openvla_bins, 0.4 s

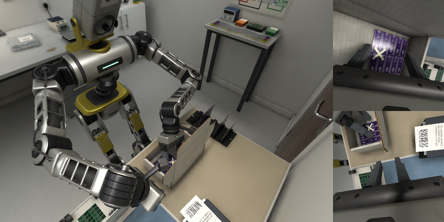R -34 228 547, 29 37 88, 75 49 -45, 30. L 26 197 742, 6 97 24, -61 23 -76, 80. Base. Camera 707, 3 -70 -72

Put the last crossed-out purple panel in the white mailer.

128 128 128 128 128 128 70 127 110 124 128 128 128 104 128 128 128
